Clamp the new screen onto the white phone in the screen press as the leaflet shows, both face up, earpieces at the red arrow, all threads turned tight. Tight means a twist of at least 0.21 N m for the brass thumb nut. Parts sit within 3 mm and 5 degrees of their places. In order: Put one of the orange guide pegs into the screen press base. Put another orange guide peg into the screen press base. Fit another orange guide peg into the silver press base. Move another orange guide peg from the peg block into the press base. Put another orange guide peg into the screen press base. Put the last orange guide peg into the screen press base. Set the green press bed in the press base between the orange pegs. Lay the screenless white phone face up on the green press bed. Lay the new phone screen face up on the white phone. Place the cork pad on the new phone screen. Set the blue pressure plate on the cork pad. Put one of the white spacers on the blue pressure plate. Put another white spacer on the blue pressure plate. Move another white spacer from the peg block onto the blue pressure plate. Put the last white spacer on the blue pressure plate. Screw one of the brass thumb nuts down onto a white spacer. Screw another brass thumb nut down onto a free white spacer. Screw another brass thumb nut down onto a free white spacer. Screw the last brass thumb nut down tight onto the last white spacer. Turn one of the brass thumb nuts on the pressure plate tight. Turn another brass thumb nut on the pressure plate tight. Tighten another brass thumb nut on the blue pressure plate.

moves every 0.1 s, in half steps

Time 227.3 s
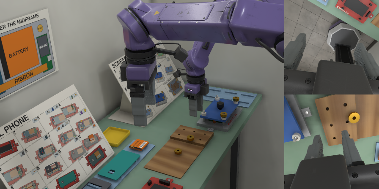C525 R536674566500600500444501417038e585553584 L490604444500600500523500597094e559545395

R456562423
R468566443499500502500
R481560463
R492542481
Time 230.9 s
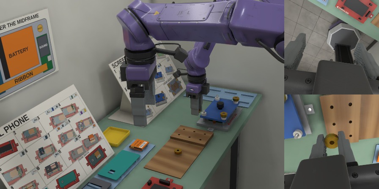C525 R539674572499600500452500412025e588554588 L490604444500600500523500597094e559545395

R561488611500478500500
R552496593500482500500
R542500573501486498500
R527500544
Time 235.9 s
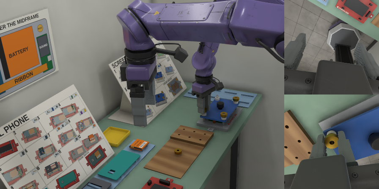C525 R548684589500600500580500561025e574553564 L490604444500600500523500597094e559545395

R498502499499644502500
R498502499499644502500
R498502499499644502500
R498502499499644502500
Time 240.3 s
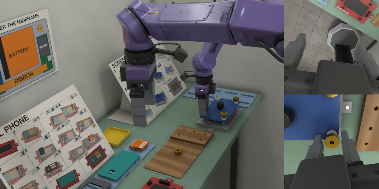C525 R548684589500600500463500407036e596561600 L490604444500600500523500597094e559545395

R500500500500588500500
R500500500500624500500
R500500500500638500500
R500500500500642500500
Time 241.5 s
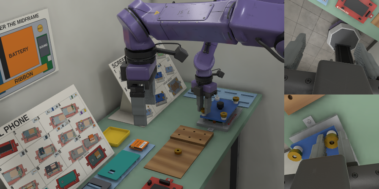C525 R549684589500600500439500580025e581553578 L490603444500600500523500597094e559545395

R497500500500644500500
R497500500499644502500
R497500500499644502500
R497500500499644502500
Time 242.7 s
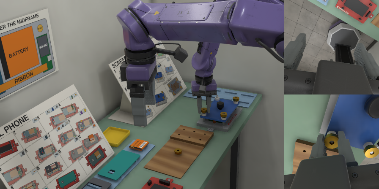C525 R548684589500600500599500487025e570555557 L490604444500600500523500597094e559545395

R497500500500644500500
R499500502500644500500
R499500502500638500500
R499500502502602501500
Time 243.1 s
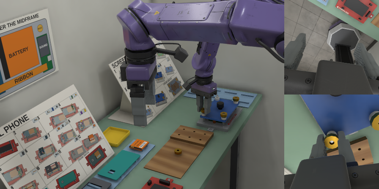C525 R548684589500600500561500421025e568557550 L490603444500600500523500597094e559545395

R499500502502552501511
R499500502502482501500
R500500500500422500500e507492518
R501500498500382500500
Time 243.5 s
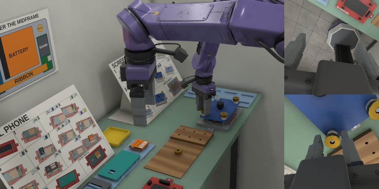C525 R548684589500600500554500416036e568557550 L490604444500600500523500597094e559545395

R501500498500364500500
R500500500500358500500
R500498500501356498500
R500500500501354498500
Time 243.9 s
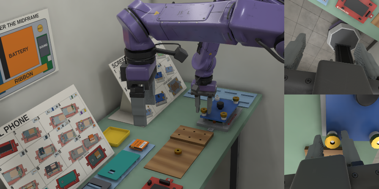C525 R548684589500600500597500475036e570555556 L490604444500600500523500597094e559545395

R500500500500354500500
R500500500500356500500
R499498502500356500500
R500500500500356500500
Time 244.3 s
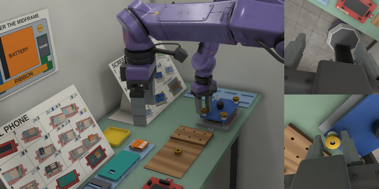C525 R548684589500600500586500551036e573553564 L490604444500600500523500597094e559545395

R500500500502356501500
R500500500502356501500
R500498500500356500500
R500500500501356498500
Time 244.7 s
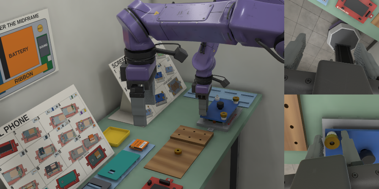C525 R548684589500600500524500597036e577552571 L490604444500600500523500597094e559545395

R500500500501356498500
R502500501500356500500e519502535
R500500500500356500500
R500500500502356501500
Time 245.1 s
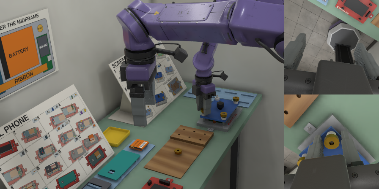C525 R548684589500600500449500586036e580553577 L490604444500600500523500597094e559545395

R500500500502356501500
R500500500500356500500
R502500501501356498500
R500500500500356500500
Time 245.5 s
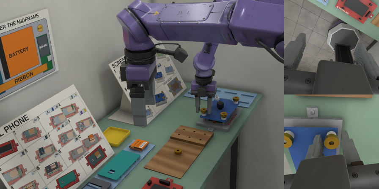C525 R548684589500600500403500524036e584554583 L490604444500600500523500597094e559545395

R502500501502356501500
R500498500502356501500
R500498500502356501500
R499500502500356500500
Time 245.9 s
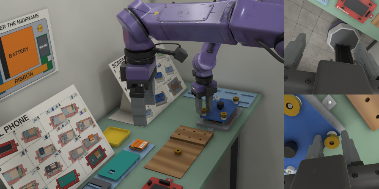C525 R548684589500600500414500448036e590556592 L490604444500600500523500597094e559545395

R499500502500364500500
R500500503500400500500
R500500500502442501500
R500500500
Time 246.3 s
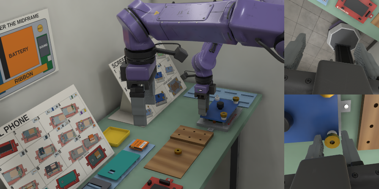C525 R548684589500600500459500409036e595560599 L490604444500600500523500597094e559545395

hold
hold
hold
R500500500498544499464
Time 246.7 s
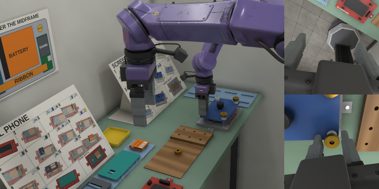C525 R548684589499600500462500407036e595560599 L490604444500600500523500597094e559545395

R500500500498588499500
R500500500500624500500
R500500500500638500500
R500498500500642500500
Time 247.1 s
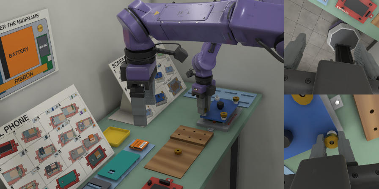C525 R548685589500600500420500440025e591557593 L490604444500600500523500597094e559545395

R500498500500644500500
R500498500500644500500
R498498499500644500500
R498498499500644500500
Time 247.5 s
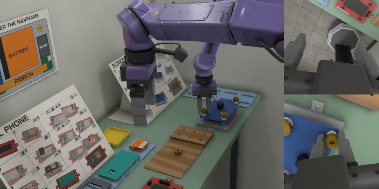C525 R548685589500600500401500514025e585554585 L490604444500600500523500597094e559545395

R498498499500644500500
R498498499500644500500
R498498499500644500500
R498498499500644500500
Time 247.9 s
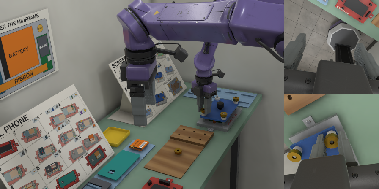C525 R549685589500600500440500580025e580553577 L490603444500600500523500597094e559545395

R497498500500644500500
R497498500500644500500
R497498500499644502500
R497498500499644502500
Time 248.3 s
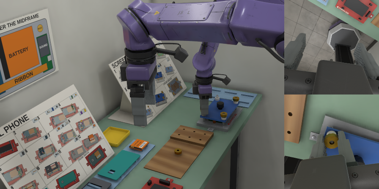C525 R549685589500600500514500599025e577553571 L490603444500600500523500597094e559545395

R497498500499644502500
R497498500499644502500
R497498500499644502500
R497498500499644502500
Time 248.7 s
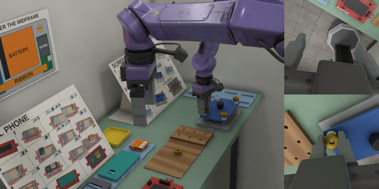C525 R549685589500600500580500560025e573553564 L490604444500600500523500597094e559545395

R497498500499644502500
R497498500499644502500
R497498500500644500500
R497498500500644500500
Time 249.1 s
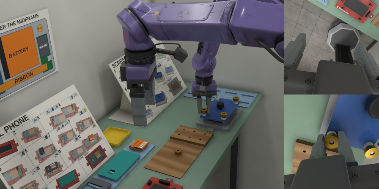C525 R548685588500600500599500487025e570555557 L490604444500600500523500597094e559545395

R499498502500644500500
R499500502500644500500
R499500502500638500500e484518455
R499498502500602500500
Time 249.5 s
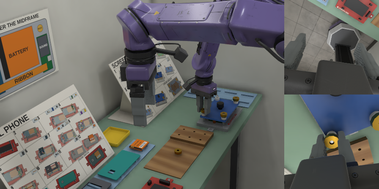C525 R548685589500600500561500421025e568557551 L490604444500600500523500597094e559545395

R499498502500552500511
R500498500500482500500
R500498500500422500500
R501500498500382500500
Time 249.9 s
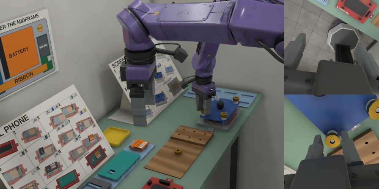C525 R548684589500600500554500416036e568558550 L490604444500600500523500597094e559545395

R502502501500364500500
R500500500500358500500e513486538
R500500500502356501500
R500500500502354501500
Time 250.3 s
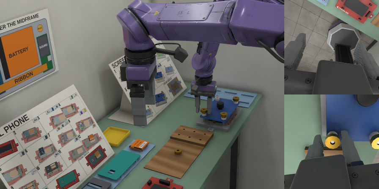C525 R548685589500600500597500475036e570555556 L490603444500600500523500597094e559545395

R501500498501354498500
R500500500501354498500
R499498502501356498500
R500500500500356500500
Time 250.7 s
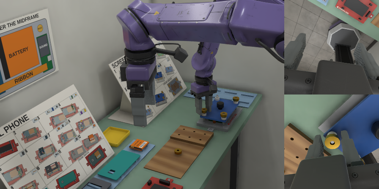C525 R548685589500600500586500552036e573554563 L490604444500600500523500597094e559545395

R500500500500356500500
R500500500500356500500
R500500500500356500500
R500500500500356500500
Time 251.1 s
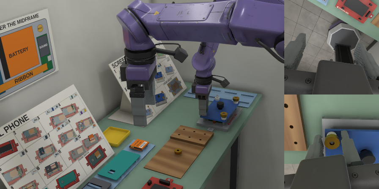C525 R548685589500600500524500597036e576553570 L490604444500600500523500597094e559545395

R500500500500356500500
R500500500502356501500
R500500500502356501500
R502500501502356501500
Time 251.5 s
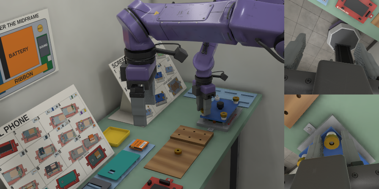C525 R548685589500600500448500586036e580553577 L490604444500600500523500597094e559545395

R500498500501356498500
R500498500501356498500
R500500500501356498500
R500500500502356501500e529512545
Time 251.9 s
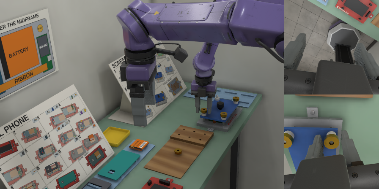C525 R548685589500600500403500524036e584554584 L490604444500600500523500597094e559545395

R502500501500356500500
R502500501500356500500
R502500501500356500500
R499500502502356501500
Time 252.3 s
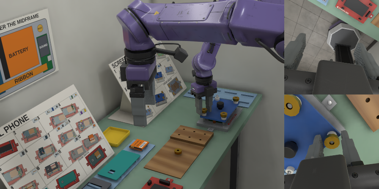C525 R548685589500600500415500448036e590557592 L490604444500600500523500597094e559545395

R499500502502364501500
R499500502500400500500
R500500500500442500500
hold
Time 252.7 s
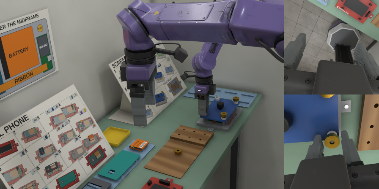C525 R548685589500600500459500409036e595561599 L490604444500600500523500597094e559545395

hold
hold
hold
R500500500500544500464
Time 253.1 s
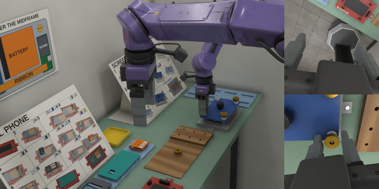C525 R548685589500600500463500407036e595561599 L490604444500600500523500597094e559545395

R500500500500588500500
R500500500500624500500
R500498500500638500500
R500498500500642500500
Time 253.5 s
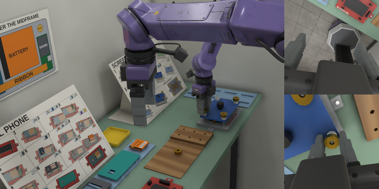C525 R548685589500600500420500440027e590557593 L490604444500600500523500597094e559545395

R500498500500644500500
R500498500500644500500
R500498500500644500500
R500498500500644500500
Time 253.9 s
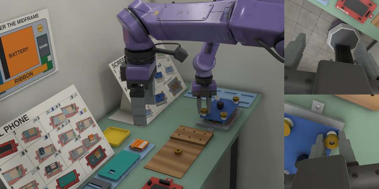C525 R548685589500600499401500514027e585554585 L490604444500600500523500597094e559545395

R498498499500644500500
R497498500500644500500
R497498500500644500500
R497498500500644500500
